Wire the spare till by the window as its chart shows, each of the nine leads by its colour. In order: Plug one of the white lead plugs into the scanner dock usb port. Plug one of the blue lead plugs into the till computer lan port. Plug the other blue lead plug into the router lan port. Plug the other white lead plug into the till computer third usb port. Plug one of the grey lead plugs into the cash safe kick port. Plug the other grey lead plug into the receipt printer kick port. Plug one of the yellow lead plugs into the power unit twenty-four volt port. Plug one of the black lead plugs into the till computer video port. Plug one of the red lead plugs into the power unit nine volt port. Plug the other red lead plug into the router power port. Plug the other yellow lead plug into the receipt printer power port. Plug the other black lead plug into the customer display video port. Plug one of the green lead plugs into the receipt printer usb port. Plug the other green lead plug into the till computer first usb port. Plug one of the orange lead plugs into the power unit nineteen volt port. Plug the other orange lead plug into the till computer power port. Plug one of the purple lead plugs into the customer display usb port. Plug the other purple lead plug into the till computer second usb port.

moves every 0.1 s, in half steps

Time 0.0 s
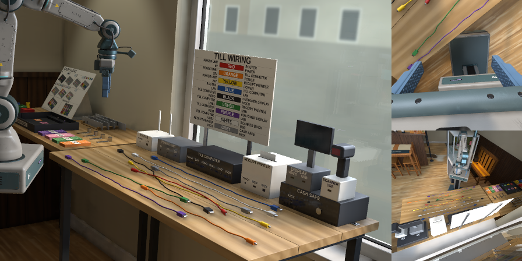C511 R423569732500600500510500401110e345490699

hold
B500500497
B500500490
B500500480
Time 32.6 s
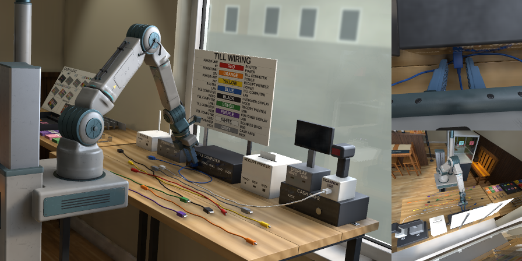C511 R507636778537587533566500425027e456517714

R456468529498456500503
R448478539498448500500
R448486541498446500500
R450492541500444498500
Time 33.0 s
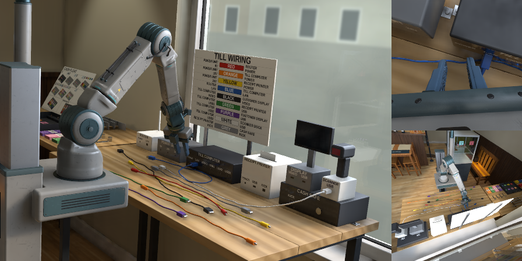C511 R496632786523588542590498456030e466516704

R454494539500444498500
R452496537500446500500
R454498537500446500500
R454500537500444498500
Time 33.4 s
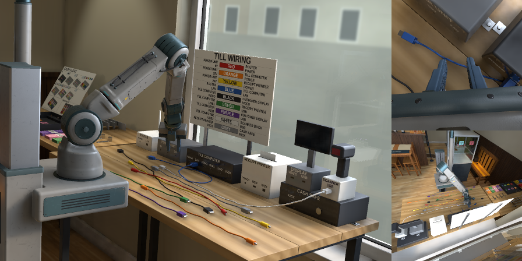C511 R485631794505588547600497496030e481525697

R454502537500444498500
R454502535500446498500
R454502533500446498500
R454502533500444498500
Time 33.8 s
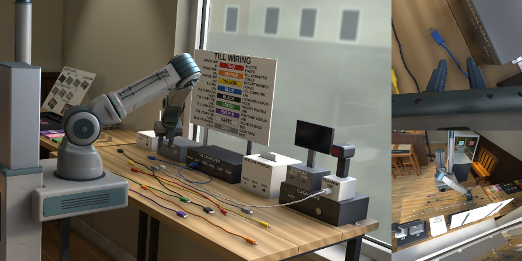C511 R475632801486589544593496536030e493540696

R456504533500446498500e531576520
R458510530500454498500e518566529
R461514526502464498500e506550532
R467516522502474498500e500538530
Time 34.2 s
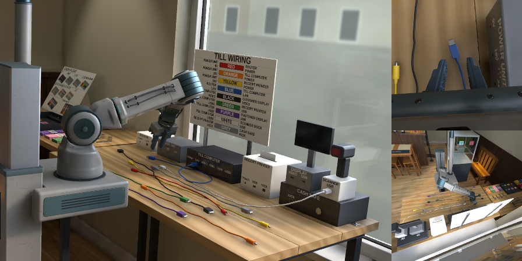C511 R466634808474589538577495564030e497554702

R475518517500482498500
R485512511
R496504504500498500500
hold
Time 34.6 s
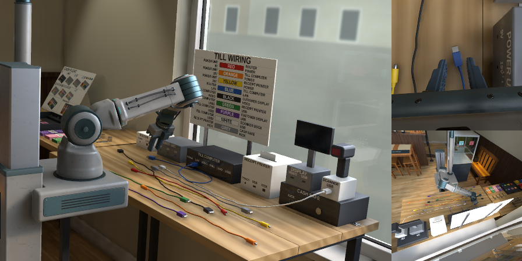C511 R464636810472589536573495569030e496558706

hold
R498510502502492498494
R496520504504486496500
R496530506506482496500
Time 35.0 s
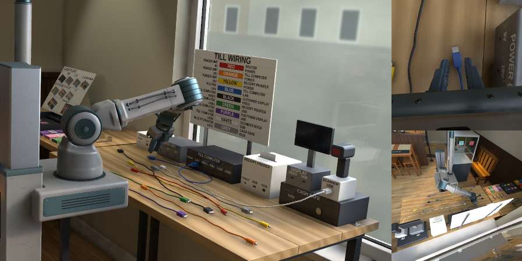C511 R463639810472589536568492573024e497560707

R496534508506482496500
R498532506504488498500
R500524504
R500518500
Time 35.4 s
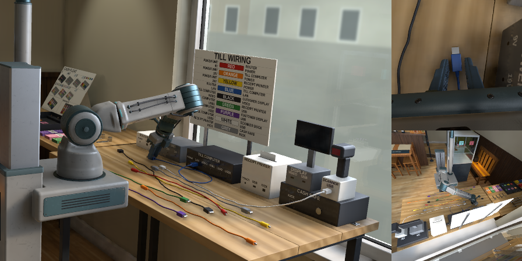C511 R463645811470588536562490578024e497565708

R500512500
hold
hold
R500502500500500500475
hold
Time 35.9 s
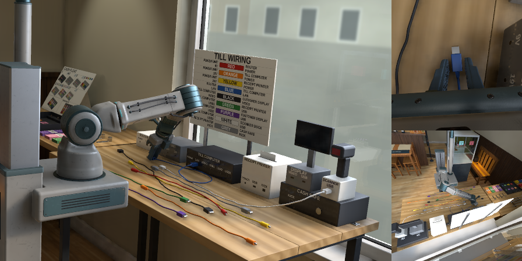C511 R463646811470588536562490578015e497566709

hold
hold
hold
hold
R496482504498506500500
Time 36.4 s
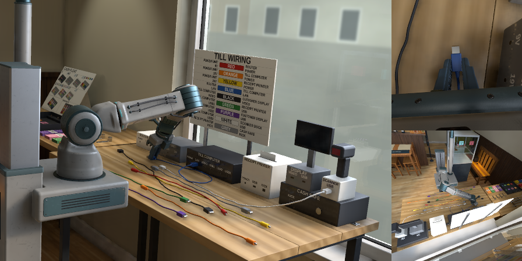C511 R463646812470588536562490578015e497566709

R493462512498516500500
R485446525500530500500
R480448531498544502500e463432520
R476464535498550504500e454436531
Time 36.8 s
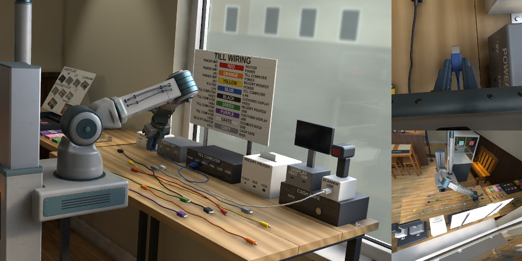C511 R460635817479589541580491559015e492555711

R474486536498552504500e444442539
R476496533498552502500e436446544
R476498531498552502500
R476498531498552502500
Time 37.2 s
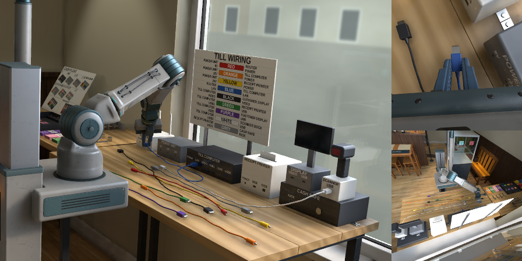C511 R454635824495589546597493524015e479543721

R476498531500552504500
R476498531500554504500
R476498529500554502500
R476498529500552502500
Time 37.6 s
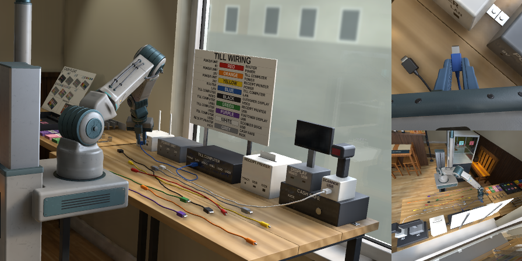C511 R449634831511589545599496484015e461537731

R476498529500552502500e436504540
R478498529500554502500
R476500529500554502500
R476502529502552502500
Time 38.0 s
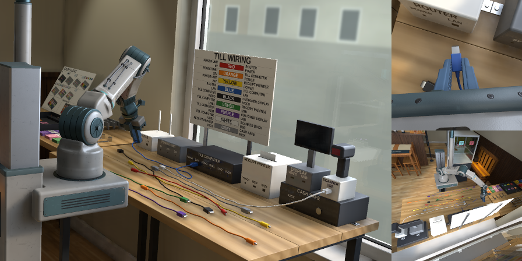C511 R444634838526589538585498447015e447539739

R480504527502550502500
R494516526502542502500
R505526526502532500500
R515530519502522500500
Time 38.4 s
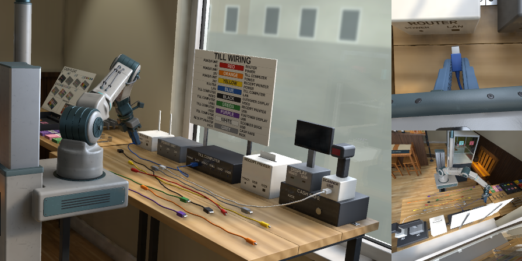C511 R443638844535589530566500425015e438548747

R515526515502512500500
R510516507
hold
hold
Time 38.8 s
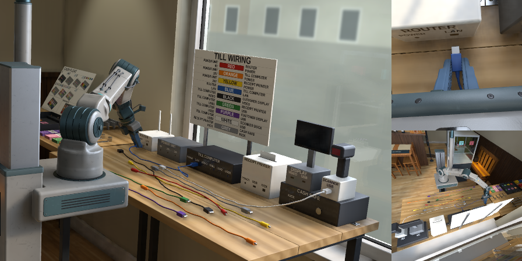C511 R444641845536588530563500423015e437552749

hold
R508496506
R515494509
R515496511
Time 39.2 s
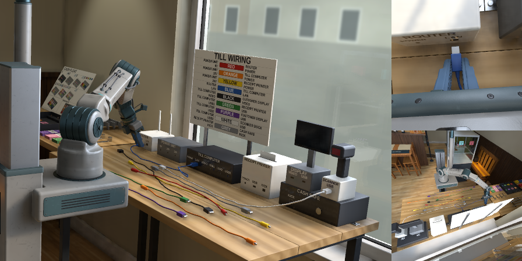C511 R446640846536589530564500423015e437553749

R511498509
R508500508
R508502506
R508502506
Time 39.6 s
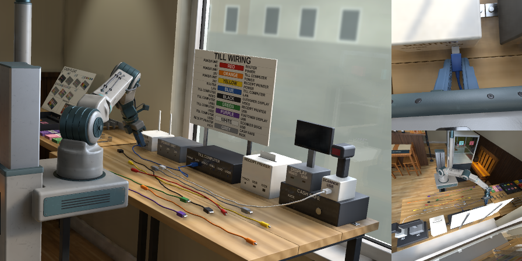C511 R448640848536589530564500423015e438555750

R508502506
R510502507
R515500509
R521500515502500498500
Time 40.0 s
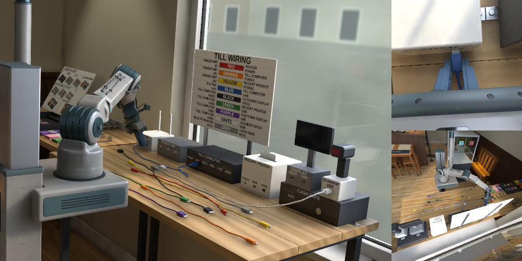C511 R449640849536589529564500423015e438557750

R525500519
R523500519
R519500513
R519500511504500498500
hold
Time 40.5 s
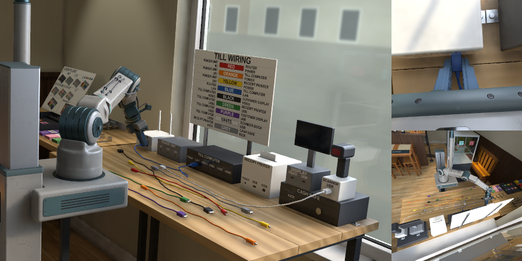C511 R450640850535589528563499423015e438559751

hold
R514500507
R508500504
R504500498
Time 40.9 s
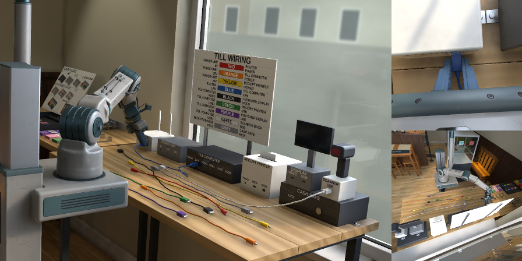C511 R450640850536589529563500423015e438558751

R500500494
R498498494
hold
hold
R498498496498500500513
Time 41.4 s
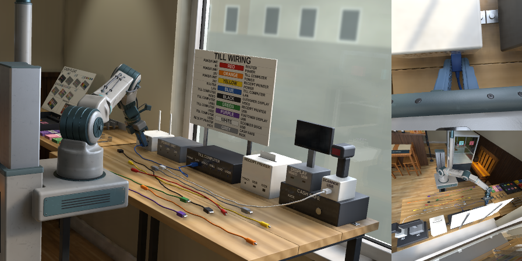C511 R450640850536588530564501423015e438557750

Re504502498
hold
R500500498
R498492498
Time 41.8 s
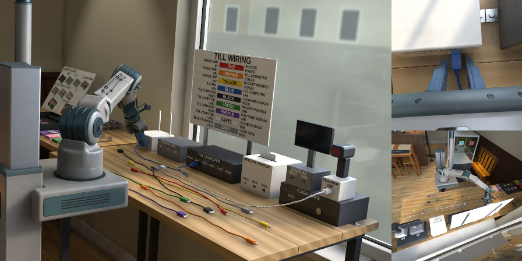C511 R450640849536588530564500423028e438557750

R494474492
R500462474502488500500
R517464443500466500500
R532470422500452502503e576406427
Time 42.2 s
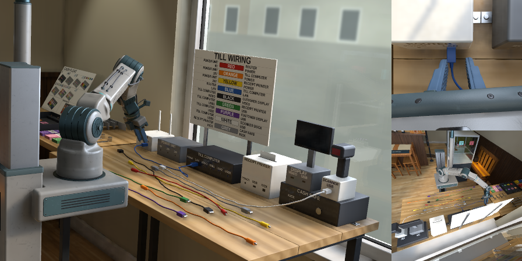C511 R450634843533588534572500431028e443545744

R533478416500448502500e580420421
R531488416500446502500e576438422
R529494418498444500500e576456422
R531498420498444500500e582472421
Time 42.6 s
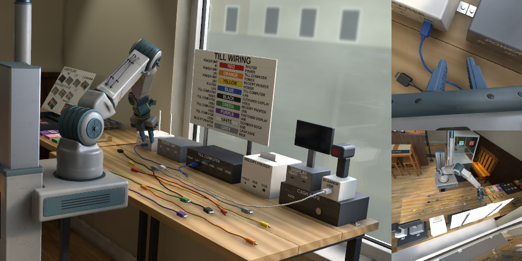C511 R458631825517588544593500464031e459531727

R532500422500446502500e588488421
R532502422500446502500e593504416
R532504422500446500500e601524410
R532504422500446500500e603540406
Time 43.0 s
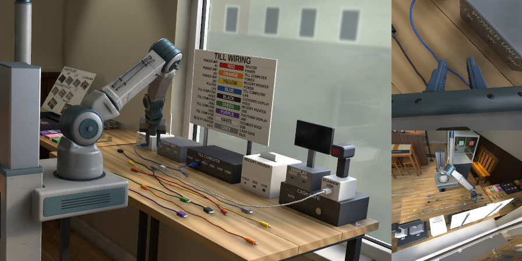C511 R464631808499589546600499504031e478531709

R532502422500446500500
R531502420500446500500
R533504418500446500500
R533510420500450502500
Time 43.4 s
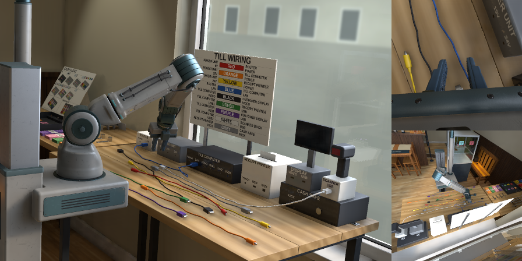C511 R471632791481589541590499543031e497542688

R530516430500460502500
R523520445500472500500e533550446
R516520459498482500500
R510514473498490500500
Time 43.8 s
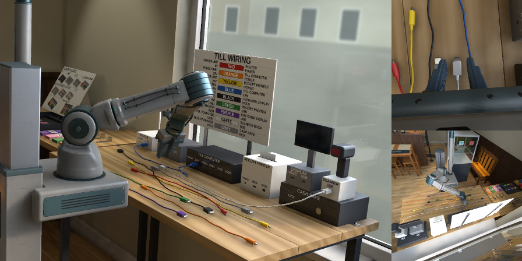C511 R476636778471589535578500563031e505552676

R505506488
hold
hold
hold
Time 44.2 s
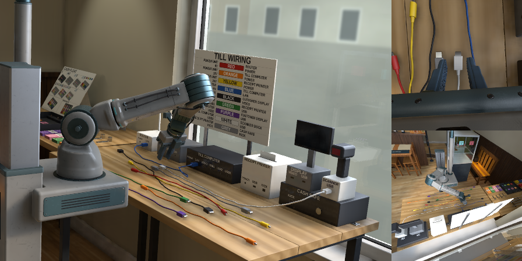C511 R477637776471589535577500564031e505553674

R500520502500508500495
R500540502500514500500
R500542502500510500500
R500534502500506500500
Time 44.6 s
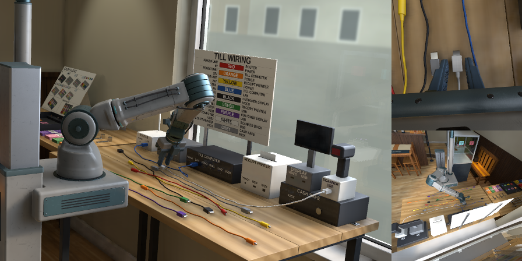C511 R477644777473589536581500559026e505553677

R500524500
R500516500
hold
R500504500
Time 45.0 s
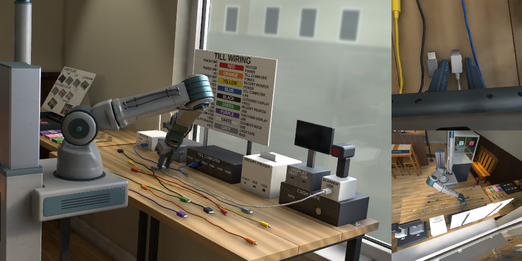C511 R477647777474589537582500558025e505555678

R500504500500500500474
hold
hold
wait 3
R504484496500506500500
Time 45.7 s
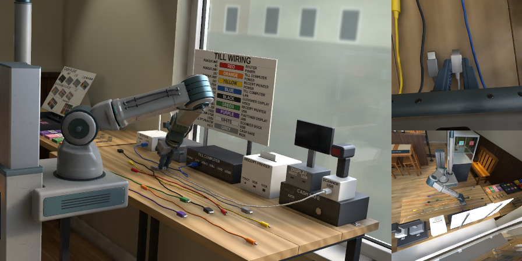C511 R477647777474589537582500558016e505555678

R514466491500514500500
R531448478500526500500e486450461
R548446465500540502500
R557462453500548502500
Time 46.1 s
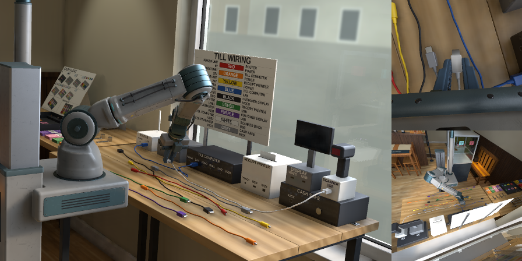C511 R483638772481589542591500541016e502544670

R561482448500550500500
R563494448500550500500
R565498448500550500500
R565498446500548500500e458442494
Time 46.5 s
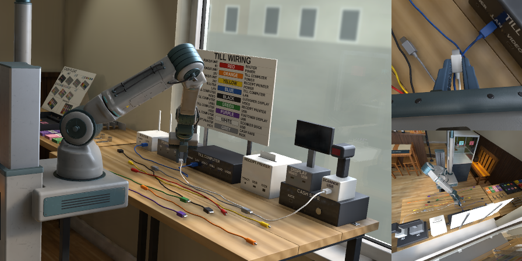C511 R497635761498589546600500504016e493529665

R563498444498548500500e456446505
R563498444498550500500e451444519
R563498444500550500500
R563498444500550500500
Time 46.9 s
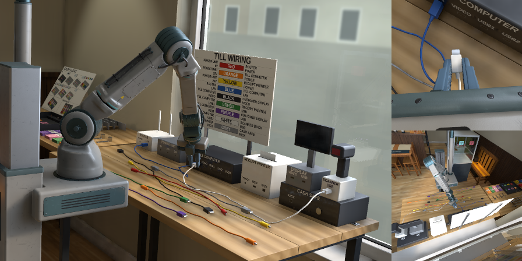C511 R511635749515589544594500467016e483517668

R565498442498550500500
R565500444498552500500
R563502448500550500500
R556512467500540498500
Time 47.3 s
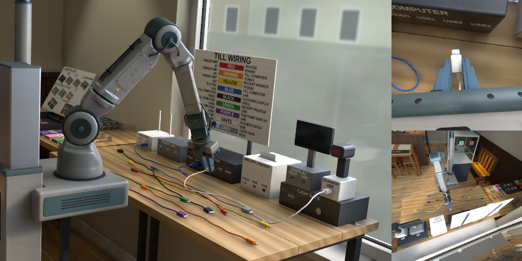C511 R525634737530589535575501434016e474511678

R547524485498530498500
R532530500498518500500
R520526507498510500500
R510516505
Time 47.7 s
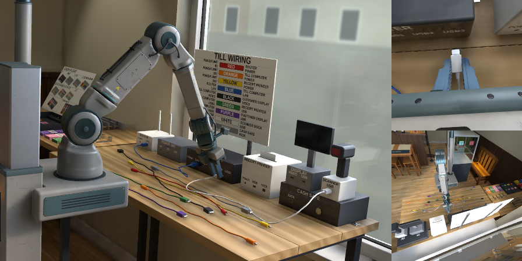C511 R533640736535589530564500423016e474514690

hold
hold
hold
R500502502
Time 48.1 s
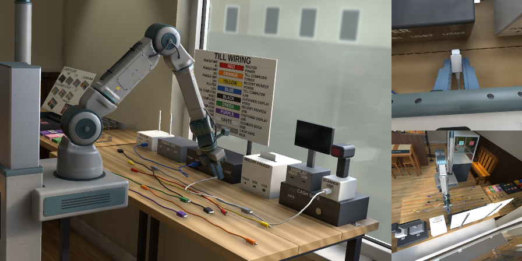C511 R533640737536589529564500423016e474515691

R508502506504500496500
R515500511506500494500
R515498513
R515498509
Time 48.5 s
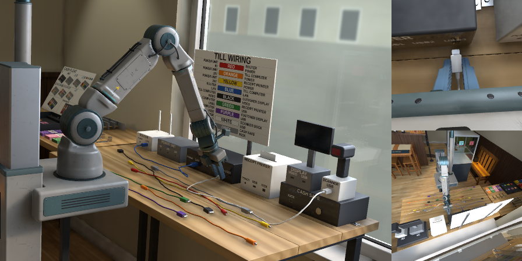C511 R535640739538587532564500423016e473516695

R512500505
R506502506
R506502506
R508502506
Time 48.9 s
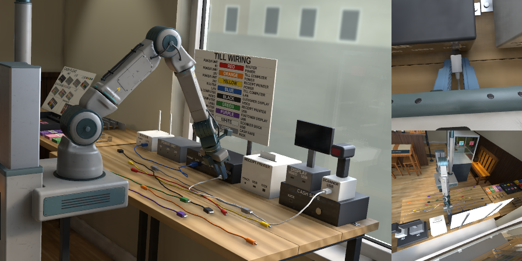C511 R537641740538587532564500423016e475517694

R508502508
R513500509
R517500513
R521500517
